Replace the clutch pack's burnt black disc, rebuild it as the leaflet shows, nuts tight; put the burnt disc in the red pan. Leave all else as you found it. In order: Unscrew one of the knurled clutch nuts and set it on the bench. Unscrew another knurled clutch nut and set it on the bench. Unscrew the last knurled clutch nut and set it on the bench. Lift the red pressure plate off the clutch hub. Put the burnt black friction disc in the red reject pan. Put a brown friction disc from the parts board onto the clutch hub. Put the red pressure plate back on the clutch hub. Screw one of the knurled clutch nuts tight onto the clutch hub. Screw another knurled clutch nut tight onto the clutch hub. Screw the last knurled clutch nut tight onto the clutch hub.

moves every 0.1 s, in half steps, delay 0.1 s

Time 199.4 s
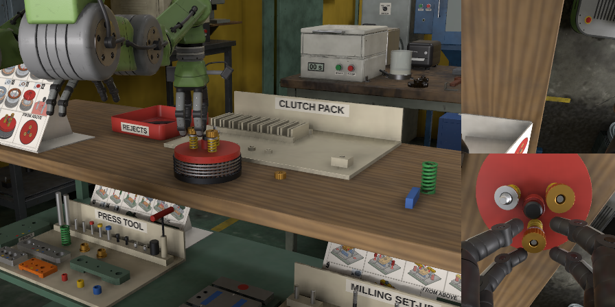C516 R481573563499600500490500401024t518480647i518520647m482521647r482480646e461520489 L415565583500600499453500412126t518591635i518409636m482410636r482591636e379527520

R455498499
R452498486
R472496488
hold
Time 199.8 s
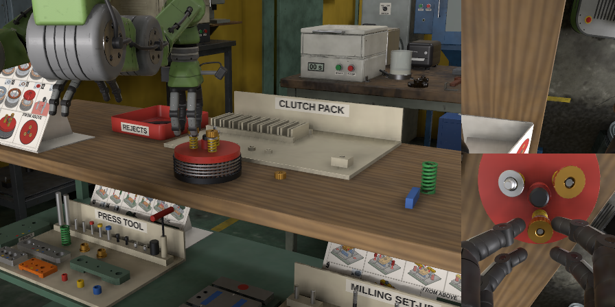C516 R474573562500600500489500401025t518480647i518521647m482520647r482480646e459521487 L415565583500600500453500412126t518591635i518409636m482410636r482591636e379527520

hold
hold
hold
R500500498
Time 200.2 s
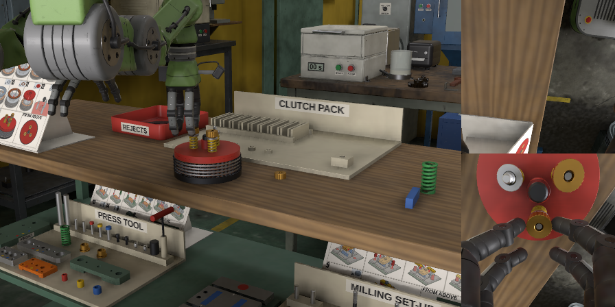C516 R474573563500600500489500401025t518480647i518521647m482520647r482480646e458521487 L416565583500600499453500412126t518591635i518409636m482410636r482591636e379527520

Ri500498499
hold
R500500500
R500500500i500498499
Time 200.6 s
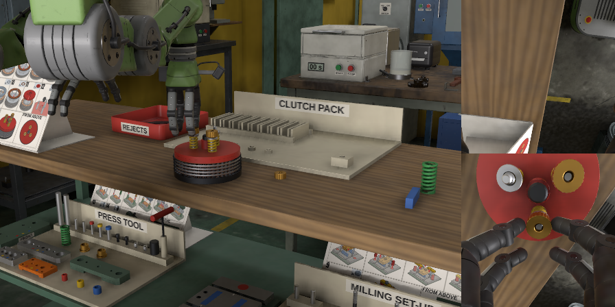C516 R474573563500600500489500401025t518480647i518521647m482520647r482480646e459521488 L415565583500600500453500412126t518591635i518409636m482410636r482591636e379527520

hold
Ri500497499
R499496496
R499496494i500496499
hold
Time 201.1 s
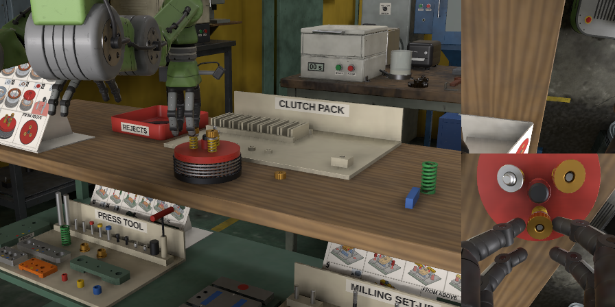C516 R474573563500600500489500401025t518480647i518521646m482520647r482480646e458521487 L415565583500600500453500412126t518591635i518409636m482410636r482591636e379527520

Ri500497500
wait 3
R498498498
hold
R498498498
hold
R498498498
hold
Rm500498500
Ri500499500m500495500r500507500
Rm500495500r500509500
